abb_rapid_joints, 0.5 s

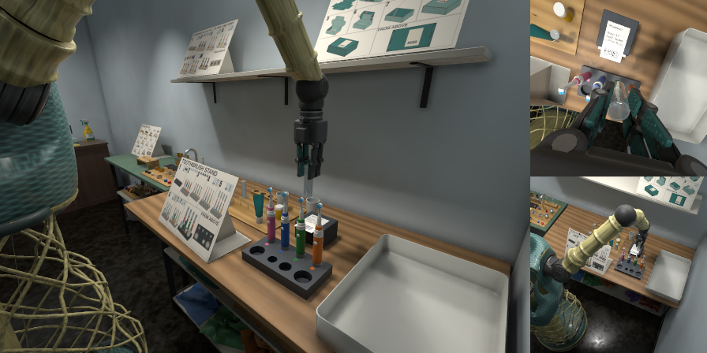R joints 149 33 -18 106 -28 -36 -7, 624 -586 1111, 1 1 -100, -7 -100 -1, 24. Torso joints 812. Base. Camera 7 -945 1335, 72 62 -32, 65 -76 -2
MoveAbsJ [149.2,33.1,-18.3,105.9,-27.8,-35.9,-6.9], vmax, fine, tool0;
g_MoveTo 24.2;
Set_torso [812.3];
Set_base [0.0,0.0,0.0];

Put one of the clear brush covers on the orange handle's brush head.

MoveAbsJ [155.2,37.0,-24.6,105.2,-30.5,-38.8,-11.4], vmax, fine, tool0;
g_MoveTo 1.1;
